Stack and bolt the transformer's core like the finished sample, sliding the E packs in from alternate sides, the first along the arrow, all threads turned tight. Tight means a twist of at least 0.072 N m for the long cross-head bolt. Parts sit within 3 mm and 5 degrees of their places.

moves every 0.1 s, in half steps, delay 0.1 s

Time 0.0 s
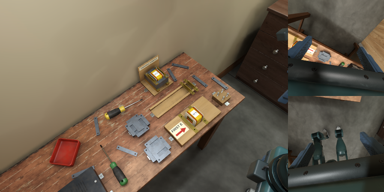C557 R592619331500600501554500584110e654577371 L549622263500600501446501416110e535583191

hold
B503501498
B511505493
B521509486
B532514479
B541517473
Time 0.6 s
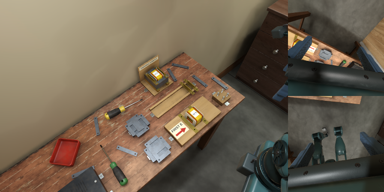C557 R587619334499600501558500582110e650577372 L541622268500600501443501418110e524583197

B548520468
B554522464
B558523461
B560524460
B559524461
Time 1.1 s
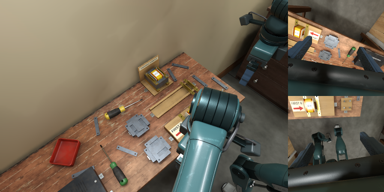C557 R568619350500600501568500573110e636577379 L513622291500600501432501427110e487583223

B557523463
B552521465
B546519469
B539516474
B530513480
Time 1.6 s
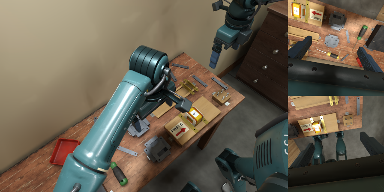C557 R553619366500600501577500564110e624577386 L491622315501600501423501436110e456583250

B520508486
B509504493
hold
hold
hold
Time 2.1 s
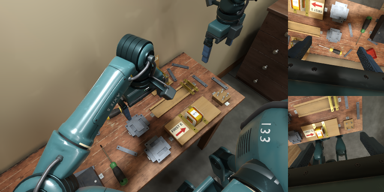C557 R551619369500600501579500562110e622577387 L488622319500600501421501438110e451583256

hold
hold
R500504500 L500506500
R500518500e500518500 L500518500e500518500
R500534500e500534500 L500532500e500534500
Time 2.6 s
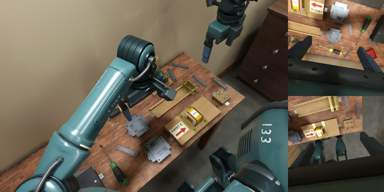C557 R551621369500600501579500562110e622578388 L487624319500600501421501438110e451584256

R500544500e500544500 L500544500e500542500
R500552500e500546502 L500552500e500546500
R500548500e500544502 L500548500e500544500
R500540500e500538500 L500540500e500540500
R500536500e500538500 L500536500e500538500
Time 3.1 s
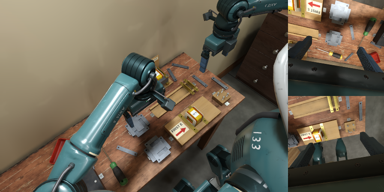C557 R551634369500600501579500562110e623590388 L487636319500600501421501438110e451596256

R500534500e500538500 L500534500e500538500
R500538500e500538500 L500538500e500538500
R500538500e500536500 L500538500e500538500
R500534500e500536500 L500536500e500536500
R500528500e500534498 L500528500e502532500
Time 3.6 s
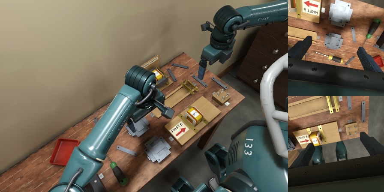C557 R551644369500600501579500562110e623601388 L487647319500600501421501438110e451607256

R500518500e500524498 L500516500e502524500
hold
hold
hold
hold
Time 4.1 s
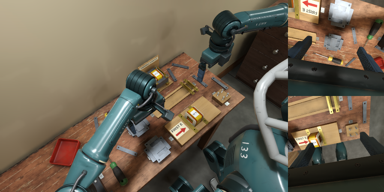C557 R551646369500600501579500562110e622604387 L487649319500600501421501438110e451609256

hold
R501488510500510500500 L503490494500490500500
R503480526500524500494 L506482487500474500494
R506500556500548500500 L514504472500450500500
R507534584500570500500 L521538461500428502500
R508568592500586500500 L521566463500414500500
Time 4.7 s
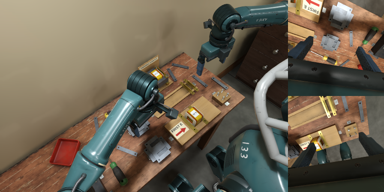C557 R552645378500600501592500538104e626605388 L490649315500600501442501419104e450609252

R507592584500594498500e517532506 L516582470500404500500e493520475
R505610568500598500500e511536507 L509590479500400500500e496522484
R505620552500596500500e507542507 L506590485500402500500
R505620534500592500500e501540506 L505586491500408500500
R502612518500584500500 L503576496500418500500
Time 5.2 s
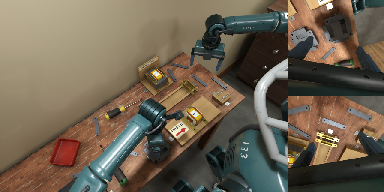C557 R554673398500600499588499452104e628616389 L494672308500600500527500404104e449616249

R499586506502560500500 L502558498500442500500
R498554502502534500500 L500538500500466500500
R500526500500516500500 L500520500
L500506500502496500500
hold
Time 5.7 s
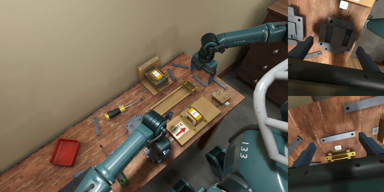C557 R554690399500600500561500421104e627621390 L494684308500600500562500421104e448621249

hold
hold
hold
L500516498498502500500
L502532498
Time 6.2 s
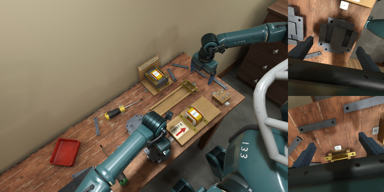C557 R554690399500600500562500421104e627621390 L494684308500600500562500421104e448621249

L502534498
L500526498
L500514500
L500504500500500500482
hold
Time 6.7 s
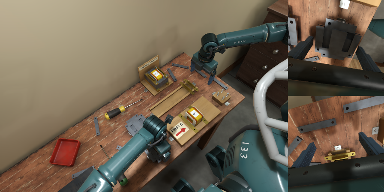C557 R554690399500600500562500421104e627621390 L494690307500600500561500421104e448624250

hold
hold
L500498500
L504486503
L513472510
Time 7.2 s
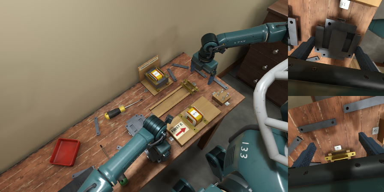C557 R554690399500600500562500421104e627621390 L494689307500600500561500421095e448624250

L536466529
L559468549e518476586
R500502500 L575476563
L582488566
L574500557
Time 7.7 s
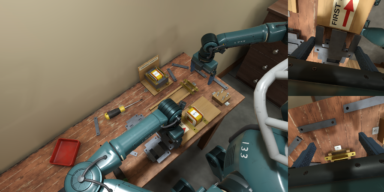C557 R554690399500600500562500421104e627621390 L510683321500600499561499421095e454619273

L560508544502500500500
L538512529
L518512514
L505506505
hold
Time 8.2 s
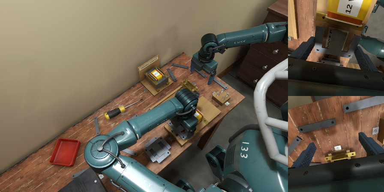C557 R554690399500600500562500421104e627621390 L520685328500600500561500421095e460621284

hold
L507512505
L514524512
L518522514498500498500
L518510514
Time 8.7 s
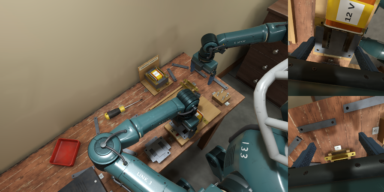C557 R554690399500600500562500421104e627621390 L522689330501600499561499421095e462623288

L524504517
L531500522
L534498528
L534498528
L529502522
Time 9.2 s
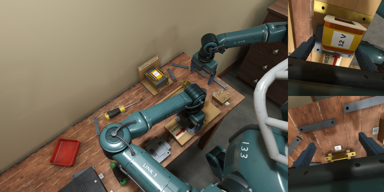C557 R554690399500600500562500421104e627621390 L530689336501600499561499421095e469624296

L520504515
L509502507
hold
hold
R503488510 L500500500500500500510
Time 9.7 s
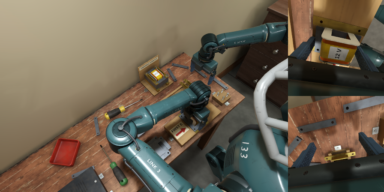C557 R554690399500600500562500421104e627621390 L533690338501600499561499421095e471625298

R505478525 L500496500500500500509
R509484553500502502500 L500480500
R514498571 L494460499500498500500
R512512557 L480436499500494500500e485458482
R506520531 L459420497500484500500
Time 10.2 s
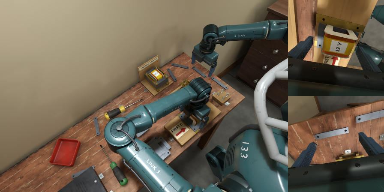C557 R557688412500600500561500421104e627621390 L531682338501600499563499422104e470620296

R502516512 L433418497500458500500
L409428496500434500500
R500500500 L393446496500424500500
L385464497498422500500
L381484498498424500500
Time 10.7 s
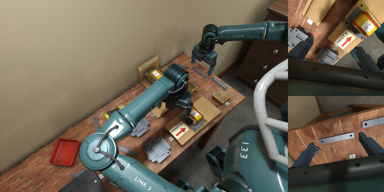C557 R557690414500600500561500421104e627622390 L506664337502600500596498471104e459612279

L381504498500424500500
L385526497500422500500
L393548498500424502500
L419570499498430502500
L445580499500438502500e492526487
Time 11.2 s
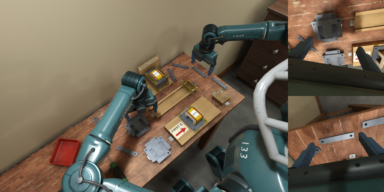C557 R557690414500600500561500421104e627622390 L476674336502600500591498541104e452617266

L472568500500456502500
L490546499500474502500
L498522500500488500500
hold
L502500502
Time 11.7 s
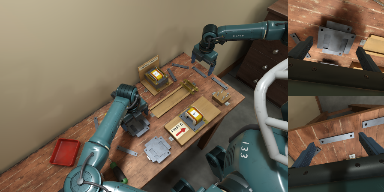C557 R557690414500600500561500421104e627622390 L472685336502600500579499562104e451621265

hold
R500502500
R500516500
R498530498
R498532498 L500500500
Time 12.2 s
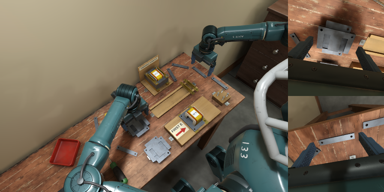C557 R557693414500600500561500421104e626623390 L473685336502600500579499562104e451621265

R500526500500502500500
R502516500
R500504500500500500482
hold
hold
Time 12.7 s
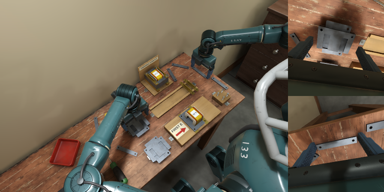C557 R557697414500600500561500421095e626624390 L473685336502600500579499561104e451621265

hold
R500498500
R500482498
R497460490
R493442461
R488436427
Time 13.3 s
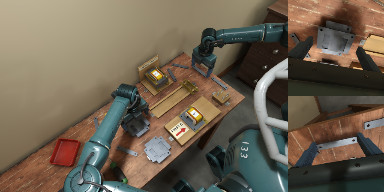C557 R556691412500600500561500420095e627622390 L473685336502600500579499562104e451621265

R485444401
R481460386e494474499
R479474378e482478500
R479484374500498498500e468482502
R479492374e452486502
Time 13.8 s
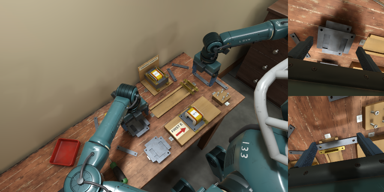C557 R551679382500600501561501421095e624615390 L473685336502600500579499562104e451621265

R479500376e442488502
R481508386
R482514399
R489520431
R493520465
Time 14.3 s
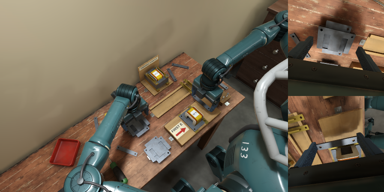C557 R546681352500600501561500421095e608614390 L473685336502600500579499562104e451621265

R498514486
hold
hold
hold
R494510499
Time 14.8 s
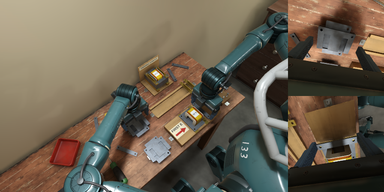C557 R546683349500600500561500421095e607615390 L473685336502600500579499561104e451621265

R489522493
R491524493500500502500
R493520493
R493516495
R496510497
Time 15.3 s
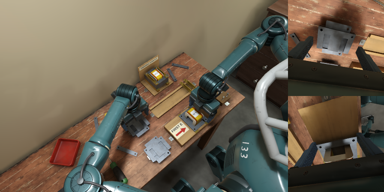C557 R543689347499600500561501421095e603618390 L473685336502600500579499562104e451621265

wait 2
R500500500
hold
R500500500500500500510 L500502500
R500500500500500500509 L500518498
R500498502 L500532498500502502500
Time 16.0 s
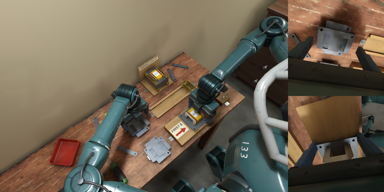C557 R543689347499600500561501421103e603619390 L473685336502600500579499561104e451621265

R505486509 L498534498
R511474521 L500528500500500500500
R524468545 L500516500
R538466574e583478503 L500504500500500500482
R551470594
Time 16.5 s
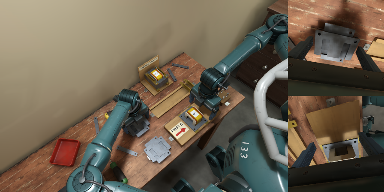C557 R547684354499600500561501421104e615615390 L472692336501600500579499561104e451624266

R556474603502500500500 L502496500
R557482605 L504480501500506500500
R557490607 L513460504500516500500
R557500607 L544444512500532500500
R556512603502498498500 L576438522500546500500
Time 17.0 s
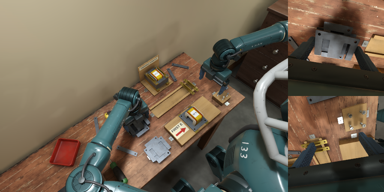C557 R563678383499600500561501421104e639617387 L475686337501600500584499554095e452621268

R551532590e535514489 L599446529500554500500
R540548573e521514493 L613458533502558500500
R522548541e512510496 L619470532502560500500
R508540515e502510500 L621476532500560500500
R501520504 L623482532500560498500
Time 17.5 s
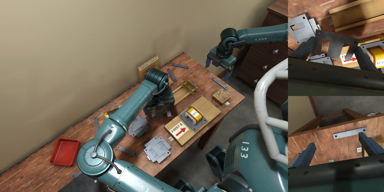C557 R573688402500600501562501422104e645621385 L504675345501600500600499503095e462616287

L623488532500560498500
L623496530502558500500e573494575
R500500498 L625504528502558500500e580498572
L620516522500558500500e581510564
L607528514500554498500e576518552
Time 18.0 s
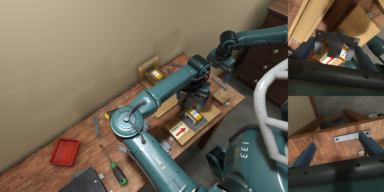C557 R573690402500600501562501422104e645621385 L539673354501600500585499448095e484616308

L568542497502546498500
L528550484502536500500
L502542484500524500500
L492528489500512500500
L493514493500506500500
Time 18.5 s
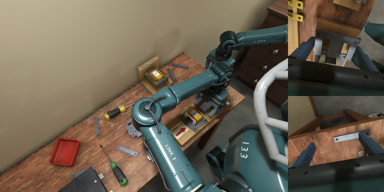C557 R573690402500600501562501422104e645621385 L551684352501600500562500422095e488621311

L496504497
hold
hold
L496508499
L492516497498498500500
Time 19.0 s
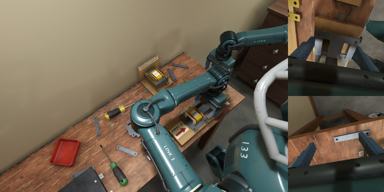C557 R573690402500600501562501422104e645621385 L550686351501600500561500421095e488622311

L487514492
L480506487
L475502481
L470500476
L466500474
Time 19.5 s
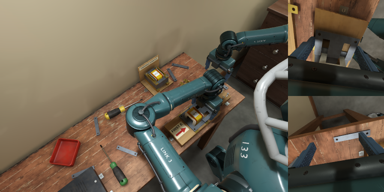C557 R573690402500600501562501422104e645621385 L545688348501600500561499421095e482623307

L467500476
L473502481
L482502486
L489502493
hold
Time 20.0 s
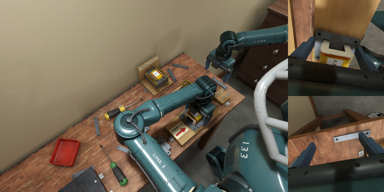C557 R573690402500600501562501422104e645621385 L538689342501600499561499421095e476623302

hold
hold
L500500500500500500510
L500500500500500500509
hold
hold
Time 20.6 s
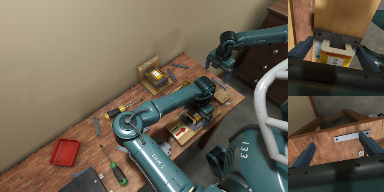C557 R573690402500600501562501422104e645621385 L538689342501600499561499421104e476623302

L500490500
L498472498500496500500
L483452492500492500500
L461436481500488500500
L433436471500484500500
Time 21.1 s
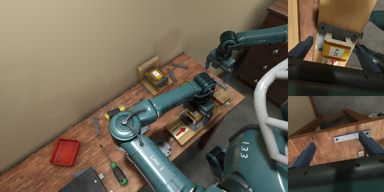C557 R573690402500600501562501422104e645621385 L534679340501600500566499425104e472618298

L410452460500482500500
L395472454500482500500
L390488450500480500500
L388500450498480500500
L388508450498482500500e455506393
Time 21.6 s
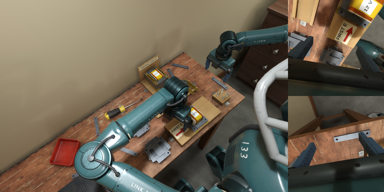C557 R573690402500600501562501422104e645621385 L505672328501600500578499438104e455616273

L390516450500482500500e465506392
L391522452500480500500
L393530452500480500500
L395536454500482500500
L401542457498482500500
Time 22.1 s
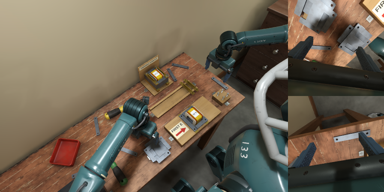C557 R573690402500600501562501422104e645621385 L476679314502600501588499453104e448620244

L414548463498482500500
L438548472500486502500
L466542484500492502500
L487528496
L496512501500498500500
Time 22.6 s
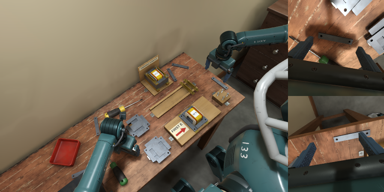C557 R573690402500600501562501422104e645621385 L461691307501600500593499462104e448625235

hold
hold
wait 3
L502498500
hold
hold
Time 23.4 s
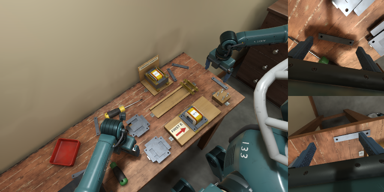C557 R573690402500600501562501422104e645621385 L461691307502600500593499463104e448625235

hold
L500518498
L499534496
L500536498500498500500
L500528500
L500514500
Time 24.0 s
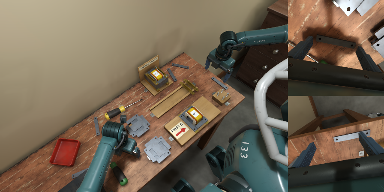C557 R573690402500600501562501422104e645621385 L461697307502600500593499464104e448628235

L500504500500500500482
hold
hold
hold
L502498500
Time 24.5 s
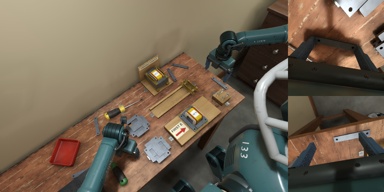C557 R573690402500600501562501422104e645621385 L461698307501600500593499464095e448628235

L502482500
L500462500500502500500e499482496
Re498496500 L508448503500504500500e500476500
L523442509500508500500
L556444523500516500500
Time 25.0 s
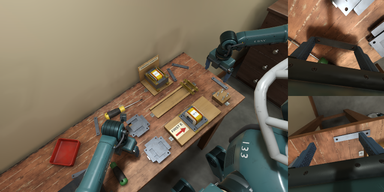C557 R573690402500600501562501422104e645620385 L463689307502600500592499462095e448624235

L588450537500522500500
L607460542500526502500
L613470545500526500500e506476592
L617478547500526500500
L617482547500526500500
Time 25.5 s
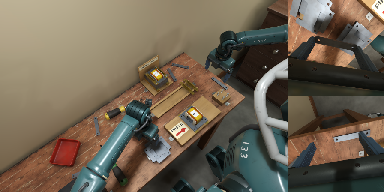C557 R573690402500600501562501422104e645620385 L489678318501600500582499442095e450618258

L617488547500526498500
L617492545502526498500
L609500542502524500500
L594506538500520500500e552492586
L564520528500514498500e538502557
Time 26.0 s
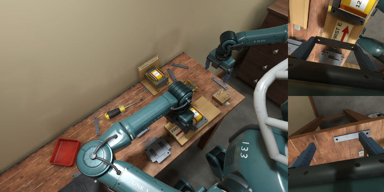C557 R573690402500600501562501422104e645620385 L520676330501600500566499424095e462616287

L534530516502508500500
L511538505502504500500
L502538502
L498524500
L498508500
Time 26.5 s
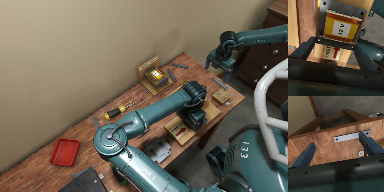C557 R573690402500600501562501422104e645620385 L527684333501600500561499421095e465620292

hold
hold
L504510503
L509520505500498500500
L509520505
